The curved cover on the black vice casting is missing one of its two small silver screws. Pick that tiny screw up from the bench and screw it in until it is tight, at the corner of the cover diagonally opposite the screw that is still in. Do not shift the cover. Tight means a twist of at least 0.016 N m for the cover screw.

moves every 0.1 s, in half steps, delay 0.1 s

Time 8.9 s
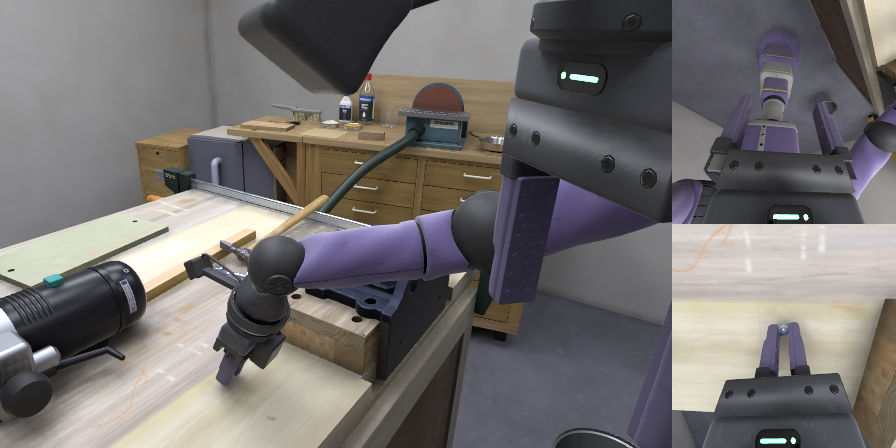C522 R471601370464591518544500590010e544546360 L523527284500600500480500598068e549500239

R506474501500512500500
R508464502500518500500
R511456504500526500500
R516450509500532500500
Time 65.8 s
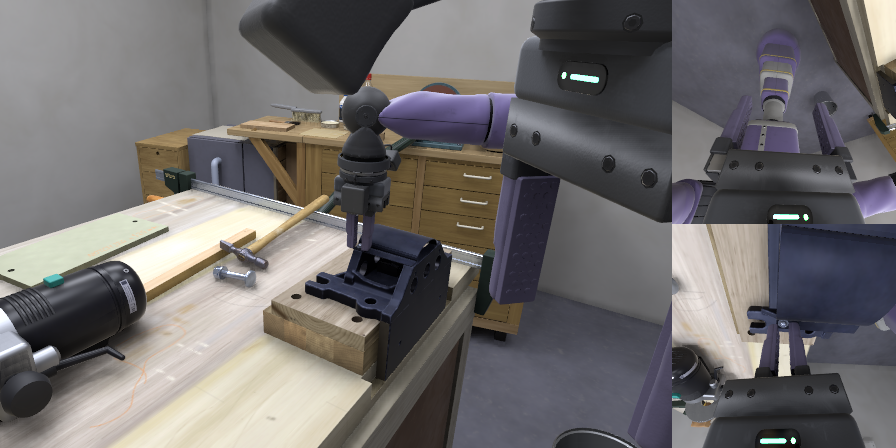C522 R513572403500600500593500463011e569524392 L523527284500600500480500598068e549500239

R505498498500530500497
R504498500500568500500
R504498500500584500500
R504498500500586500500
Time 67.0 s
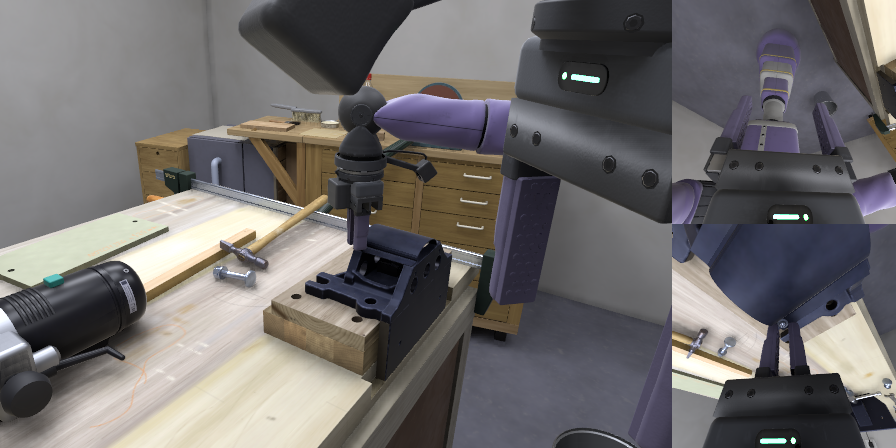C522 R512572404500600500538500407010e567526391 L523527284500600500480500598068e549500239

hold
R507498495500466500500
R508498493500430500500
R510498494502416501500
R510498494502414501500
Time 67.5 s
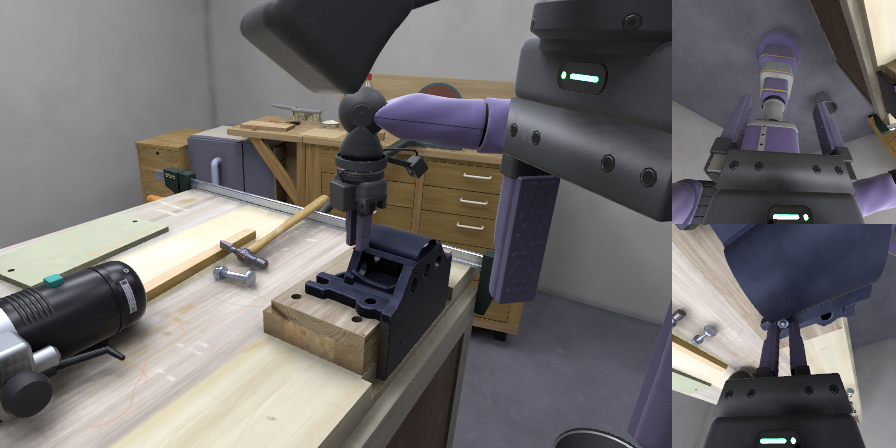C522 R512572404501600500567500425010e567526391 L523527285500600500480500598068e549500239

R510498494500420500500
R512498495498432499497
R511498497498458499500
R508498498499490502500
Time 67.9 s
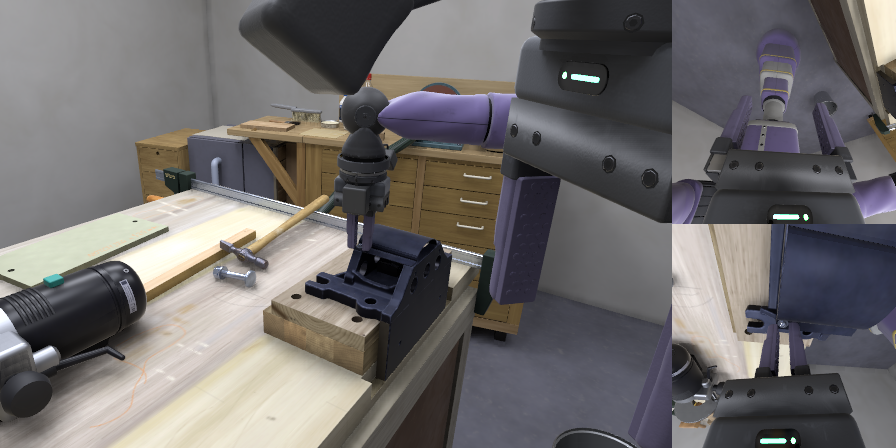C522 R513572403501600500596499472010e568524392 L523527284500600500480500598068e549500239

R505498498499532502500
R504498497500566500497
R503498499500582500500
R503498499502586501500
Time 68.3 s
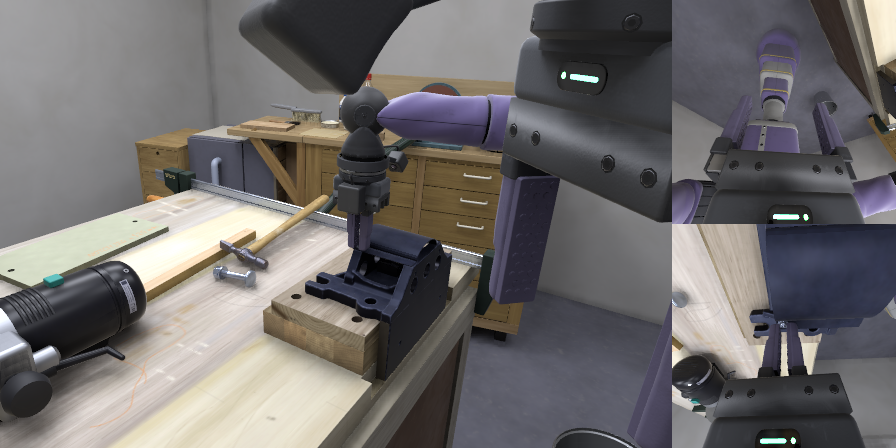C522 R513572404500600500587500451006e568524391 L523527284500600500480500598068e549500239

R503498499502580501500
R504498500500568500505
R505498498500542500500
R505498498500518500500
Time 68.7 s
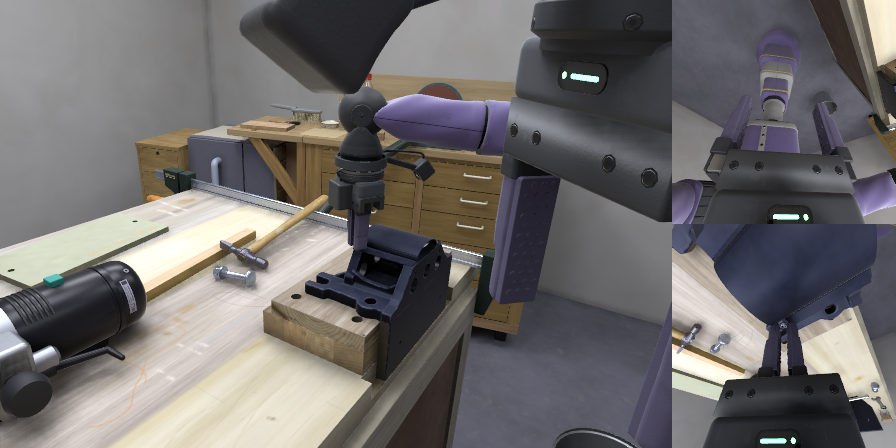C522 R512572404501600500542500409006e567526391 L523527284500600500480500598068e549500239

hold
hold
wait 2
R508498498
hold
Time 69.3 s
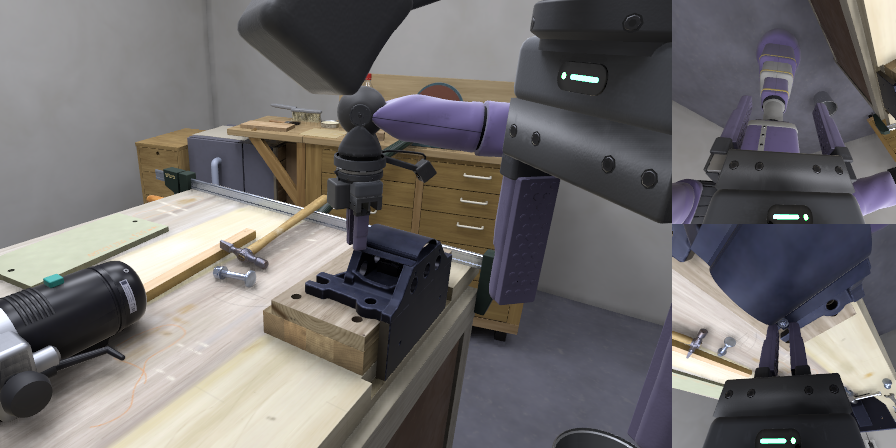C522 R512572404500600500538500407011e567527390 L523527284500600500480500598068e549500239

hold
R509498496500468500500
R510498494500434500500
R510498494500422500500
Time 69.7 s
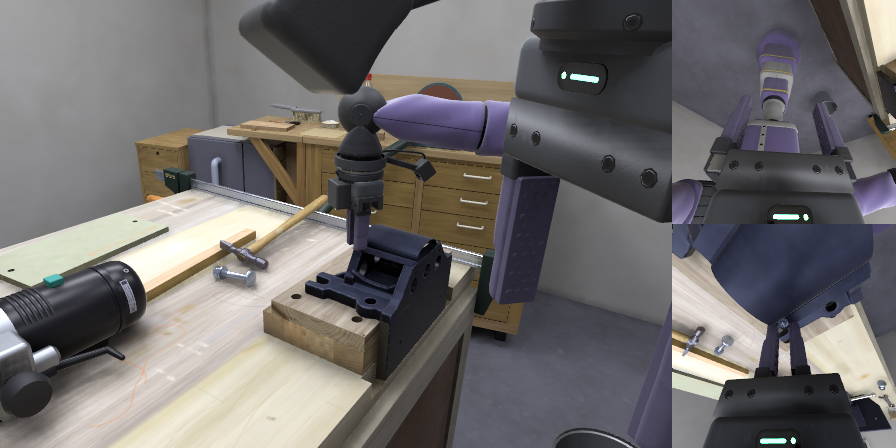C522 R512572404501600500547500412011e567526391 L523527284500600500480500598068e549500239

R510498494501420503500
R510498494499424502500
R512498495500436500489
R509498496500462500500
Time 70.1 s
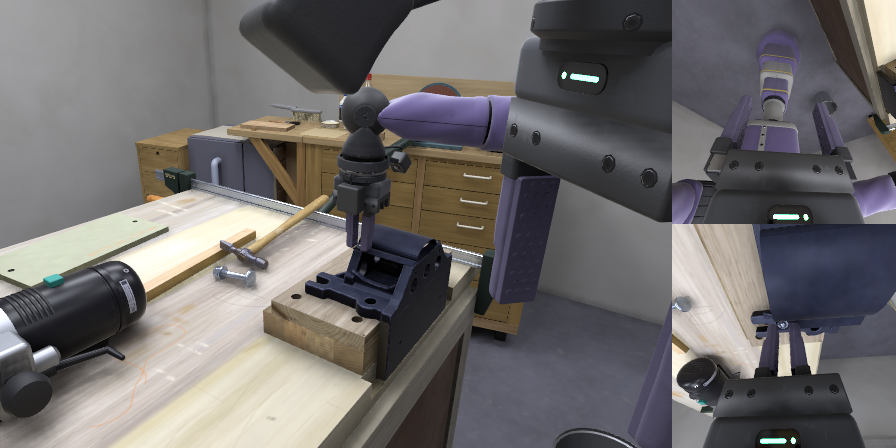C522 R513572404500600500588500453011e568525392 L523527284500600500480500598068e549500239

hold
hold
R506498497500504500500
R506498497500514500500
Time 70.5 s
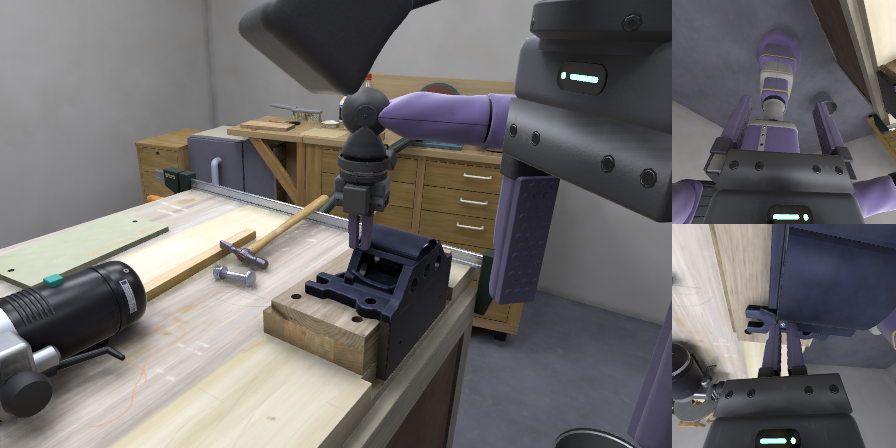C522 R513572403500600500595500469006e568524392 L523527284500600500480500598068e549500239

R506498497500526500500e496500498
R505498498500536500500
R505498498500542500500
R505498498502546501500
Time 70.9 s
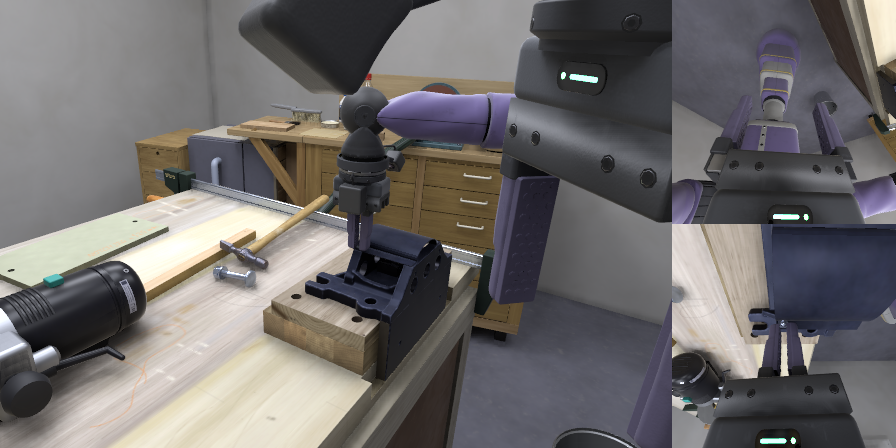C522 R513572404501600500588499452006e568524392 L523527284500600500480500598068e549500239

R505498498502548501500
R505498498500546500500
R507498499500546500500
R507498499500540500500
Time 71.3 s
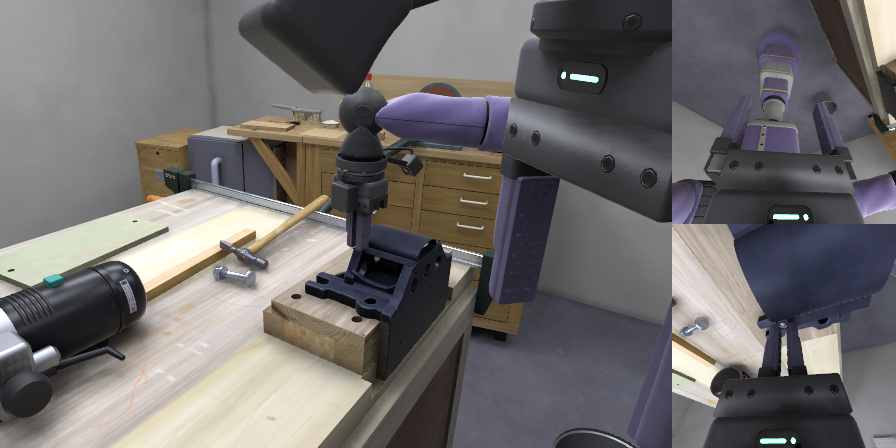C522 R512572404501600500566500425006e567525391 L523527284500600500480500598068e549500239

R507498499500532500500
R505498498502518501500
R506498497502506501500
hold
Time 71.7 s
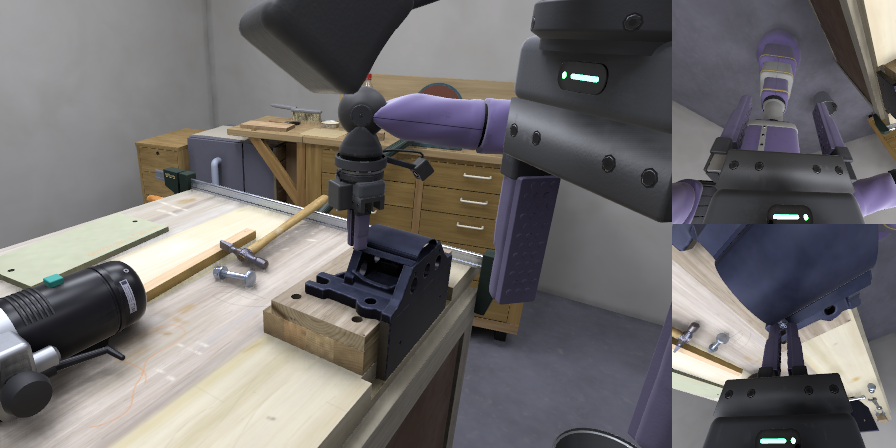C522 R512572404501600500547500412006e567526391 L523527284500600500480500598068e549500239

hold
R506498497499500502514
R506498497499500502505
hold
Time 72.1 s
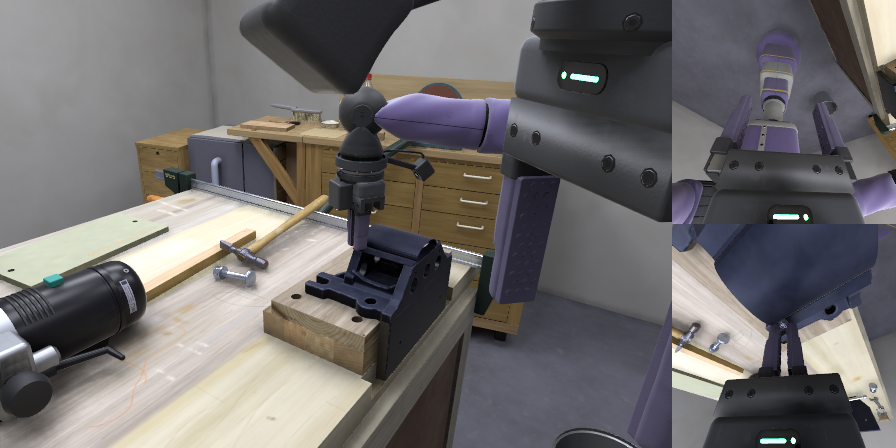C522 R512572404500600500546500411006e567526391 L523527284500600500480500598068e549500239

hold
R508492498
R506480497
R508466490
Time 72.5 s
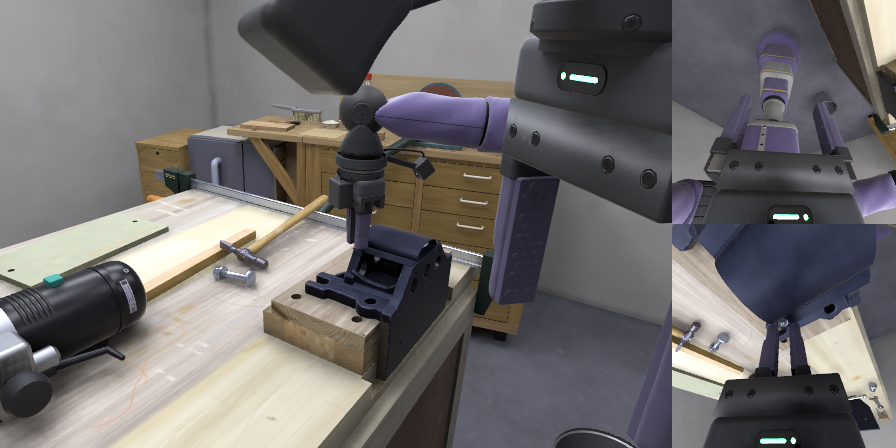C522 R512571404500600500546500411011e567525391 L523527284500600500480500598068e549500239

R511450483
R515440476500500500540
R518436467500500500540
R519442465500500500540
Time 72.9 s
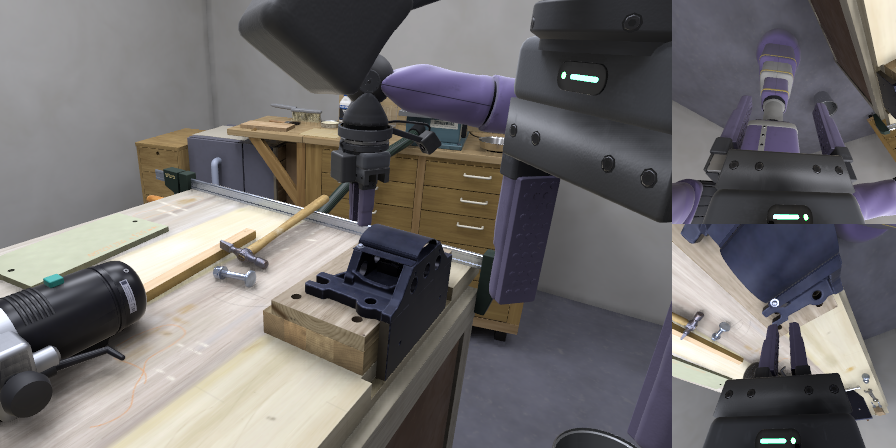C522 R513560400500600500546500411013e568521392 L523527284500600500480500598068e549500239

R519458469500502500540
R518474480498502499534
R515490490498500499500
hold
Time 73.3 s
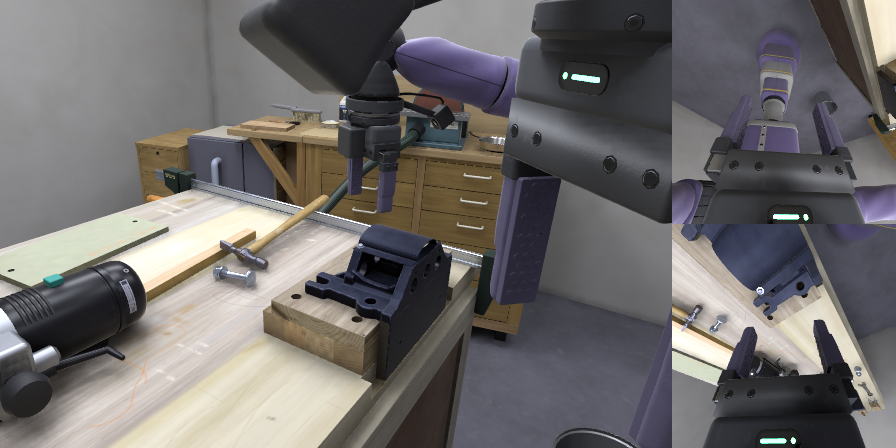C522 R514552395500600500546500411068e570517393 L523527284500600500480500598068e549500239

hold
hold
hold
hold
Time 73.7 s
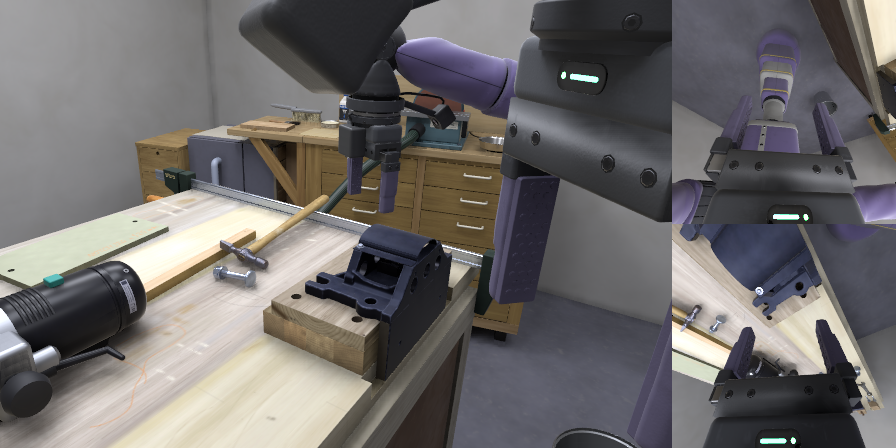C522 R515552395500600500546500411068e570518393 L523527284500600500480500598068e549500239

hold
hold
hold
hold
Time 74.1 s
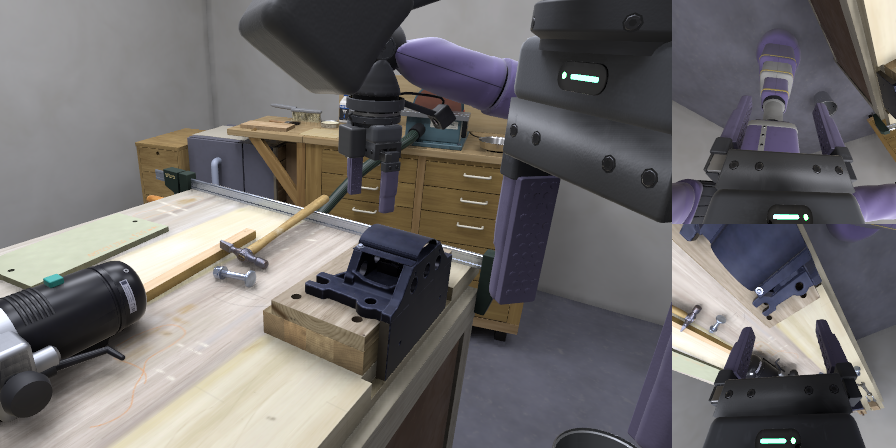C522 R515552395500600500546500411068e570518393 L523527284500600500480500598068e549500239

done
